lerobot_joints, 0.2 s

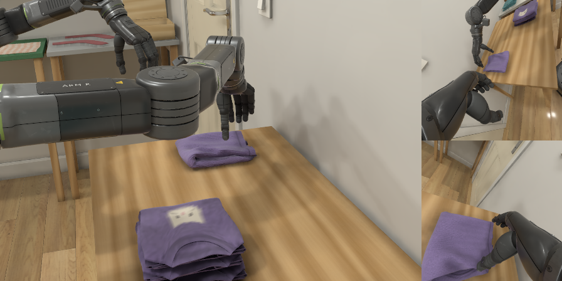R joints 96 10 -85 62 87 -55 -3, 636 61 64, 0 0 -100, 58 82 0, 96, tips 15 -12 123, 21 106 124, 4 106 125, -13 107 122, -28 104 102. L joints 99 72 -73 99 112 -74 -32, 486 315 163, 0 -1 -100, -50 86 0, 60, tips 15 -9 124, 21 -84 126, 4 -84 125, -12 -84 122, -27 -87 109. Torso joints 180. Base. Camera 147 -993 489, 36 86 -37, 91 -40 -5
{"right_j1.pos": 95.9, "right_j2.pos": 10.0, "right_j3.pos": -85.2, "right_j4.pos": 62.2, "right_j5.pos": 86.6, "right_j6.pos": -55.0, "right_j7.pos": -3.3, "right_grip.pos": 100, "right_thumb_x.pos": 15.0, "right_thumb_y.pos": -12.1, "right_thumb_z.pos": 123.0, "right_index_x.pos": 21.2, "right_index_y.pos": 105.9, "right_index_z.pos": 124.1, "right_middle_x.pos": 3.7, "right_middle_y.pos": 106.1, "right_middle_z.pos": 125.4, "right_ring_x.pos": -12.5, "right_ring_y.pos": 106.7, "right_ring_z.pos": 121.8, "right_little_x.pos": -28.3, "right_little_y.pos": 104.2, "right_little_z.pos": 102.3, "left_j1.pos": 99.0, "left_j2.pos": 71.9, "left_j3.pos": -73.4, "left_j4.pos": 99.2, "left_j5.pos": 112.1, "left_j6.pos": -74.2, "left_j7.pos": -32.0, "left_grip.pos": 62, "left_thumb_x.pos": 15.2, "left_thumb_y.pos": -9.1, "left_thumb_z.pos": 124.3, "left_index_x.pos": 21.0, "left_index_y.pos": -83.9, "left_index_z.pos": 125.5, "left_middle_x.pos": 3.8, "left_middle_y.pos": -84.0, "left_middle_z.pos": 125.1, "left_ring_x.pos": -12.2, "left_ring_y.pos": -84.4, "left_ring_z.pos": 121.9, "left_little_x.pos": -27.5, "left_little_y.pos": -87.2, "left_little_z.pos": 109.2, "t1.pos": 180.3, "forward.pos": 0.0, "left.pos": 0.0, "turn_left.pos": 0.0}

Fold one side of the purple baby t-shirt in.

{"right_j1.pos": 97.6, "right_j2.pos": 11.4, "right_j3.pos": -88.4, "right_j4.pos": 68.1, "right_j5.pos": 80.0, "right_j6.pos": -54.3, "right_j7.pos": 12.6, "right_grip.pos": 100, "right_thumb_x.pos": 15.0, "right_thumb_y.pos": -12.2, "right_thumb_z.pos": 123.7, "right_index_x.pos": 21.1, "right_index_y.pos": 106.1, "right_index_z.pos": 124.4, "right_middle_x.pos": 3.6, "right_middle_y.pos": 105.9, "right_middle_z.pos": 125.4, "right_ring_x.pos": -12.5, "right_ring_y.pos": 106.6, "right_ring_z.pos": 121.9, "right_little_x.pos": -28.4, "right_little_y.pos": 104.4, "right_little_z.pos": 102.4, "left_j1.pos": 99.1, "left_j2.pos": 71.9, "left_j3.pos": -73.3, "left_j4.pos": 99.2, "left_j5.pos": 112.1, "left_j6.pos": -74.3, "left_j7.pos": -32.0, "left_grip.pos": 62, "left_thumb_x.pos": 15.3, "left_thumb_y.pos": -9.2, "left_thumb_z.pos": 124.3, "left_index_x.pos": 21.0, "left_index_y.pos": -84.1, "left_index_z.pos": 125.5, "left_middle_x.pos": 3.9, "left_middle_y.pos": -84.1, "left_middle_z.pos": 125.0, "left_ring_x.pos": -12.2, "left_ring_y.pos": -84.6, "left_ring_z.pos": 121.9, "left_little_x.pos": -28.0, "left_little_y.pos": -86.9, "left_little_z.pos": 108.8, "t1.pos": 180.0, "forward.pos": -0.1, "left.pos": -0.1, "turn_left.pos": 0.0}
